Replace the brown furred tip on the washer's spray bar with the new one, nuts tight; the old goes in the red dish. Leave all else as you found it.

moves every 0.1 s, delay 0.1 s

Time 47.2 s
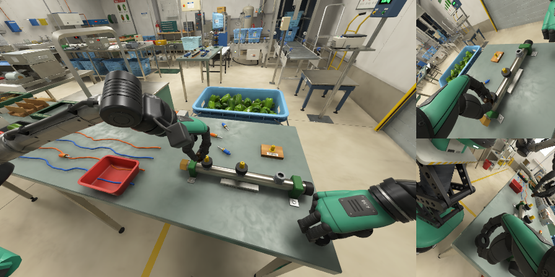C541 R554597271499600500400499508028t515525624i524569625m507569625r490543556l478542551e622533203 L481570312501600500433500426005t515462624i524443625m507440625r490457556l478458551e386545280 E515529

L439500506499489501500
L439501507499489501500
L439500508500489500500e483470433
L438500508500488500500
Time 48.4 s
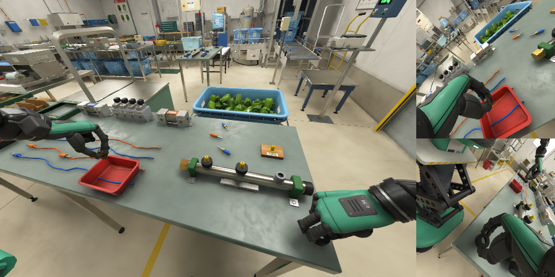C541 R554597271500600500400500508028t515525624i524569625m507569625r490543556l478542551e622533204 L406574319501600500473500404005t515462624i524443625m507440625r490457556l478458551e371521217 E515529

L494523501
L500514500500500500500
hold
hold
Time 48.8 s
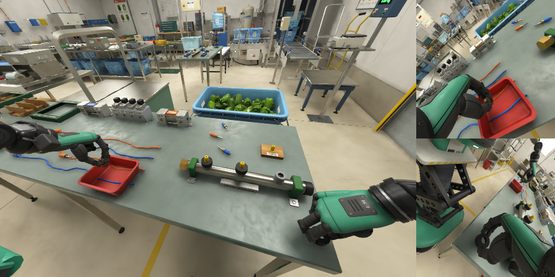C541 R554597271500600500400500508028t515525624i524569625m507569625r490543556l478542551e622533203 L403582319500600499475499403005t515462624i524443625m507440625r490457556l478458551e371520217 E515529

hold
hold
L504510496501500500500
L507521492
L506529492
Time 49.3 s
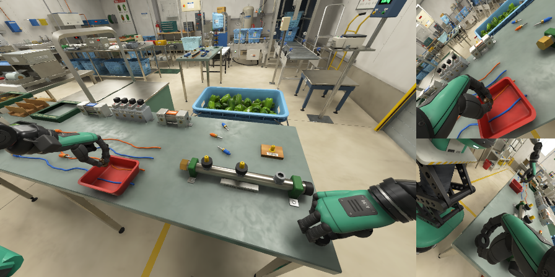C541 R554597271500600500400500508028t515525624i524569625m507569625r490543556l478542551e622533203 L403584319500600500475500403005t515462624i524443625m507440625r490457556l478458551e371519217 E515529

L503532496
L501529499e498505510
L500522500t501491497i499505498m499506497
L499511500500498499500t500497499i499502499m500502499
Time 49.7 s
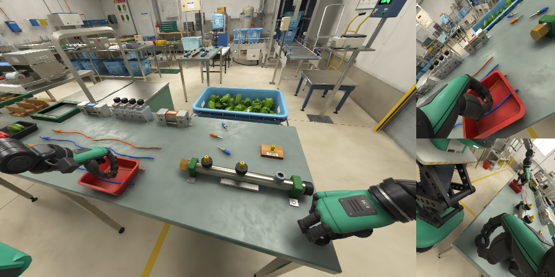C541 R554597271500600500400500508028t515525624i524569625m507569625r490543556l478542551e622533203 L405596317500600500475500403005t515462624i524443625m507440625r490457556l478458551e371519219 E515529

L500504500500497500500t500501500i500499500m500499500
L500501500t500501500i500498500
L500501500500499500500t500502500i500497500m500498500
Lt500502500i500497500m500497500
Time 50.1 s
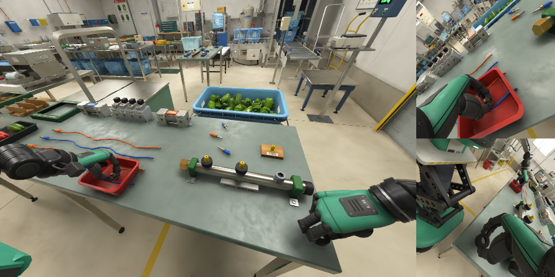C541 R554597271500600500400500508028t515525624i524569625m507569625r490543556l478542551e621533204 L405599317500600500477500403008t515464624i524442625m506439625r490457556l478458551e370520221 E515529

Lt500507500i500494500m500494500r500501501l500501501
Lt500509500i500492500m500490500r500501502l500500503
L500492500m500493500r500502506l500501504
L500479500m500499500r500501504l501503504
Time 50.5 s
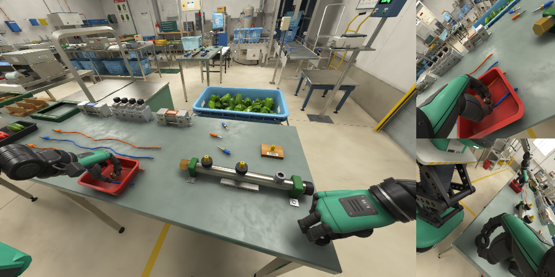C541 R554597271500600500400500508028t515525624i524569625m507569625r490543556l478542551e622533203 L405599317500600500478500402020t514469624i524436625m506433625r490458557l478459552e370520220 E515529

L500465500r500503504l501502505
L500452499r500502504e504499487
L507447500500502500500
L519449503500504500500l500500502
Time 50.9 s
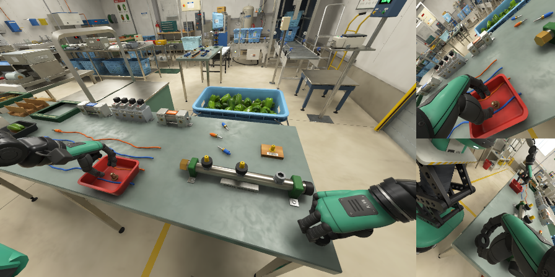C541 R554597271500600500400500508028t515525624i524569625m507569625r490543556l478542551e622533203 L405586317500600500478500402026t514473624i524432625m506432625r490461562l478461558e372519216 E515529

L537462507499507500500r500499501
L553480510499510500500r500499501
L563494512500512500500r500499501
L567499512500513500500r500499501
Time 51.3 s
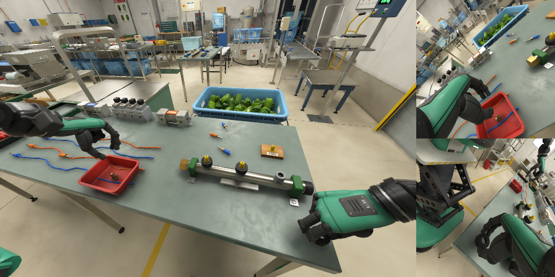C541 R554597271500600500400500508028t515525624i524569625m507569625r490543556l478542551e622533204 L419570320500600500469500405026t514474624i524432625m506432625r490460565l478461559e370520223 E515529

L567499512501513500500
L566499512501513500500r500500501
L567499512501512499500
L567499512500512499500e529536571
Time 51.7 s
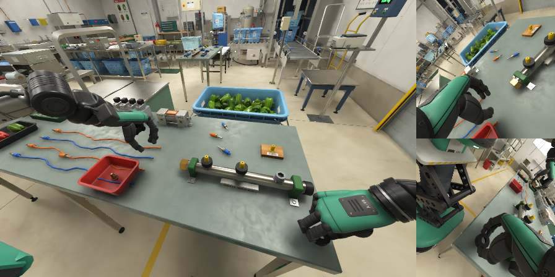C541 R554597271500600500400500508028t515525624i524569625m507569625r490543556l478542551e622533203 L447570325499600500452500412026t514474624i524432625m506432625r490460566l478461560e370530250 E515529

L568499512500513499500
L568498512501513500500
L568500511501513500500
Rt502521494m499491497 L568499511501513499500e552514546
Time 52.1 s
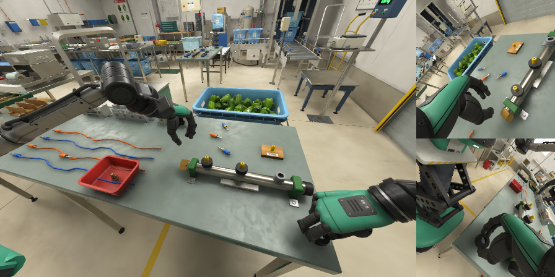C541 R554597272500600500400500508028t515525624i524569625m507569625r490543556l478542551e622533204 L475570331500600499437499423026t514474624i524432625m506432625r490460566l478461560e385545279 E515529

L568499511501513499500
L568499511501513499500
L568499511500513499500
L567499512500513499500
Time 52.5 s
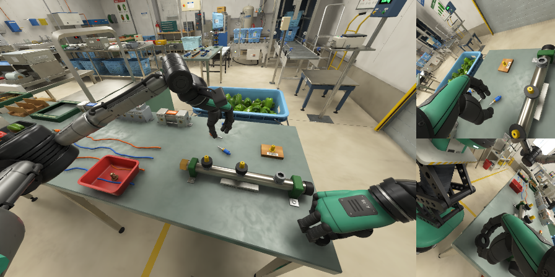C541 R554597271500600500400500508028t515525624i524569625m506569625r490543556l478542551e622533203 L504569336500600500423499436026t514474624i524432625m506432625r490460566l478461560e409549296 E515529

L567499512501513499500
L568500512501513499500
L566503512501512499500e562491505
L562509511501511499500e559491500
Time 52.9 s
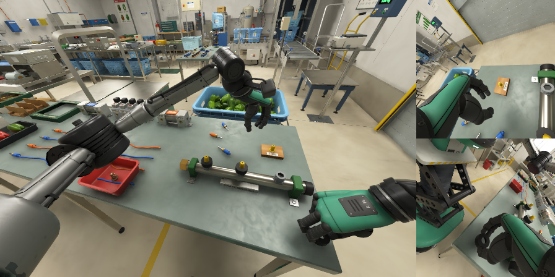C541 R554597271500600500400500508028t515525624i524569625m506569625r490543556l478542551e622533203 L532569341499600499413499451026t514474624i524432625m506432625r490460566l478461560e436548304 E515529

L549519509501509499500
L529534506501506498500
L512540504
L502535502
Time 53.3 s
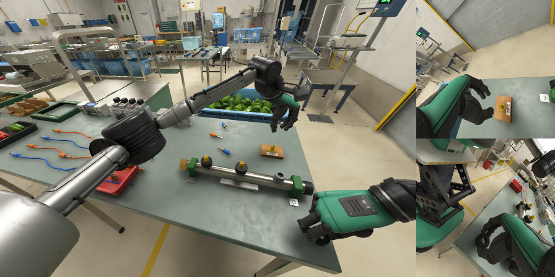C541 R554597271500600500400500508028t515525624i524569625m506569625r490543556l478542551e621533203 L552577345499600500407499463026t514474624i524432625m506432625r490460566l478461560e455548303 E515529

L500522501500500499500
L500510500
hold
hold
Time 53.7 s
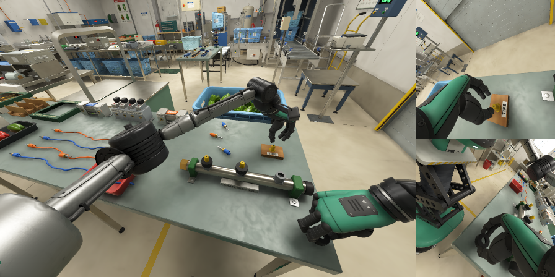C541 R554597271500600500400500508028t515525624i524569625m506569625r490543556l478542551e622533203 L553588345500600500407500464026t514474624i524432625m506432625r490460566l478461560e455553302 E515529

hold
hold
L496507501
L494514501
L494518501
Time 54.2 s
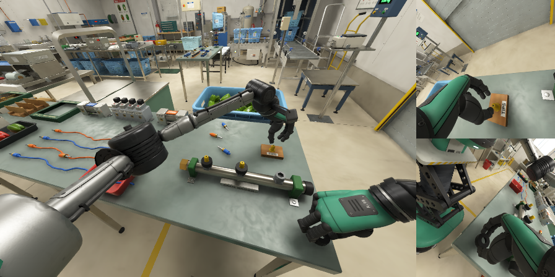C541 R554597271500600500400500508028t515525624i524569625m506569625r490543556l478542551e621533203 L552590345500600500407500463026t514474624i524432625m506432625r490460566l478461560e455553302 E515529

L496517500t501497500i500502500m500503500
L498516499t501495500i500504500m500505500
L500513499m500505500
L500508499t500496500i500504500m500505500
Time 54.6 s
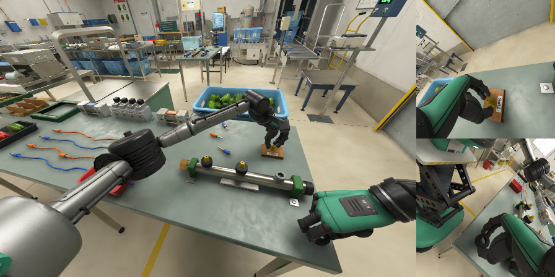C541 R554597271500600500400500508028t515525624i524569625m506569625r490543556l478542551e622533203 L551597345500600500407500463020t515470624i524435625m506436625r490460566l478461560e453557301 E515529

Lt500496500i500504500m500505500
Lt500496500i500504500m500505500
Lt500496500i500504500m500505500
Lt500496500i500504500m500506500
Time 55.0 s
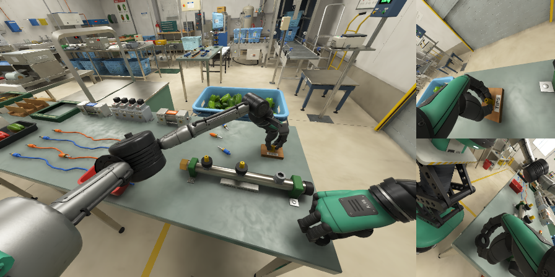C541 R554597271500600500400500508028t515525624i524569625m506569625r490543556l478542551e622533203 L551598345500600500407500464010t515466624i524440625m506441626r490460566l478461560e453558301 E515529

Lt500498500i500504500m500501500
Li499500500m500502499
L500500500t500493498i499502499m500503498r500500499l501500499
Lt501488496i499504498m499506497r500500497l501500497
L500498500t501490496
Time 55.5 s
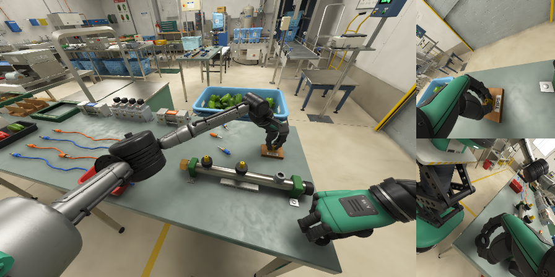C541 R554597271500600500400500508028t515525624i524569625m506569625r490543556l478542551e622533203 L551598345500600500407500463008t515465625i524441625m507443626r490460566l478461559e453558301 E515529

L500492500t501490497i499505499r500500497
L500484500i499506498m500505498r500500497l501499497e500490503
L500480500
L499480499m500504499r500500497
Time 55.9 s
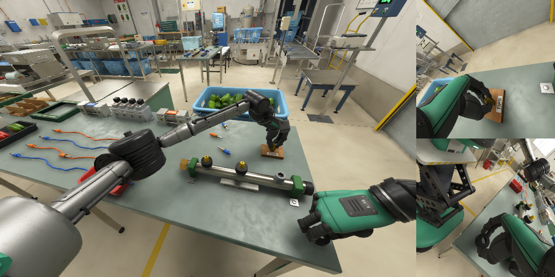C541 R554597271500600500400500508028t515525624i524569625m506569625r490543556l478542551e622533203 L551595345500600500407500463005t516463624i524441626m506445625r490460562l479461556e453556301 E515529

L499487499t500491497r500500497l500500498
hold
Lr500499497l500500498
hold
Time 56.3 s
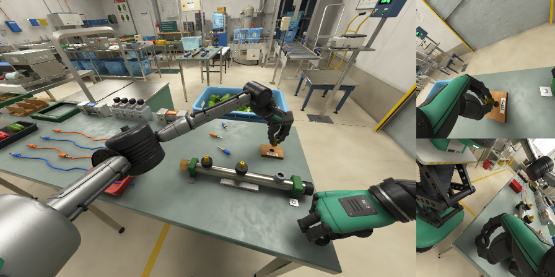C541 R554597271500600500400500508028t515525624i524569625m506569625r490543556l478542551e622533204 L551590345500600500407500464005t515463624i524441625m506445625r490460559l479460553e453554302 E515529

L500497500
L500488500r499499499l500499499
L500476500
L500465498
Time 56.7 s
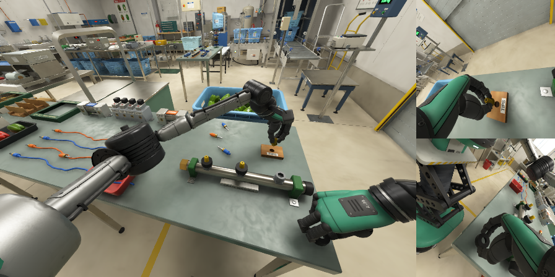C541 R554597271500600500400500508028t515525624i524569625m506569625r490543556l478542551e622533203 L551588345500600500407500463005t515463624i524441625m506445625r490459557l479460552e453553302 E515529

L498460493r500498499l500499499
L494464480500499500500
L490473466500498500500e482492504
L488486455499497500500e477499503
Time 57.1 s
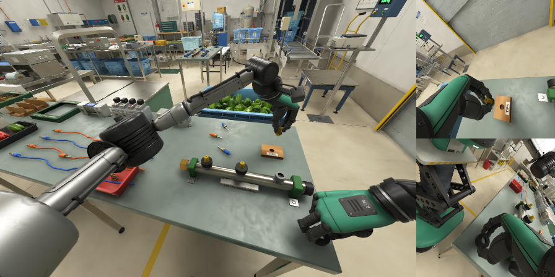C541 R554597271500600500400500508028t515525624i524569625m506569625r490543556l478542551e621533203 L550573342501600500407501463005t515463624i524441625m506445625r490457556l478458551e452548304 E515529

L487495450499497500500t500489497i498507498m500505498e477504501
L486501448498497500500t500488496e479507500
L486501449498497500500t500487495i498508497m500505497
L488505456498498500500
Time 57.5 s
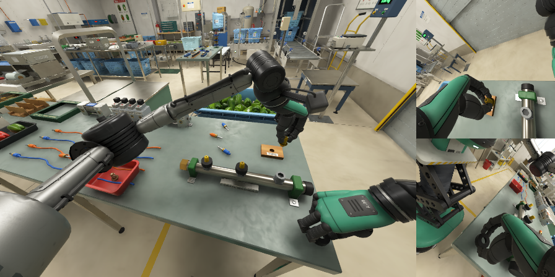C541 R554597271500600500400499508028t515525624i524569625m506569625r490543556l478542551e622533203 L545569322502600499409501459005t515463624i524441625m506445625r490457556l478458551e443548304 E515529

L491509465499498500500
L495516479499499500500
L498518492
L500513499t500490497i498507498m500504498
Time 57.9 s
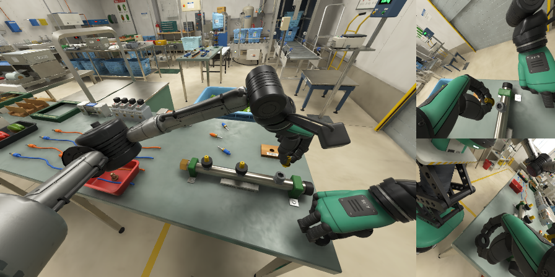C541 R554597271500600500400500508028t515525624i524569625m506569625r490543556l478542551e622533204 L542573307502600498410501456004t515463624i524441625m506445625r490457556l478458551e438552304 E515529

Lt500492498i499506498m500503499
hold
hold
L500501499500503500500
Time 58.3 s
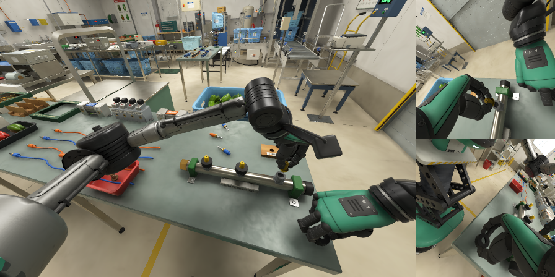C541 R554597271500600500400500508028t515525624i524569625m506569625r490543556l478542551e622533203 L542576307502600498410501456005t515463624i524441625m506445625r490457556l478458551e438554303 E515529

L500503499500508499500
Rt501521494i498490498 L499505500500512499500
L499505500500513499500
L499505500499511499500
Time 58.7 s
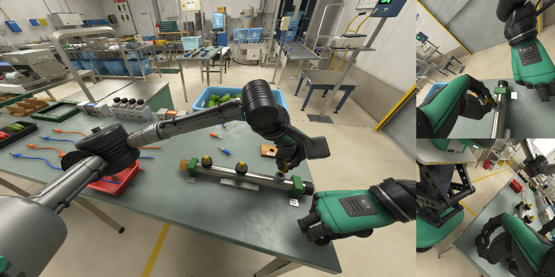C541 R554597271500600500400500508028t515525624i524569625m506569625r490543556l478542551e622533203 L542578307502600498406501466005t515463624i524442625m506445625r490457556l478458551e437555303 E515529

L500505500499506499500
L500506500
L500506500
L500505500
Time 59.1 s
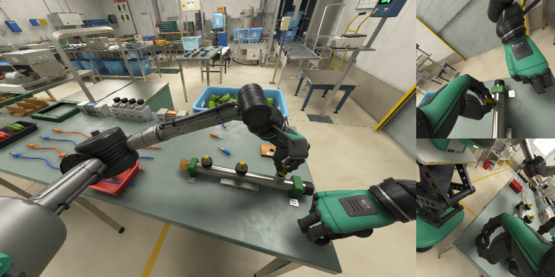C541 R554597271500600500400500508028t515525624i523569625m506569625r490543556l478542551e622533203 L542580307503600497403502475005t515463624i524442625m506445625r490457556l478458551e435556302 E515529

L500504499
L500504499
L500505500
L500505500
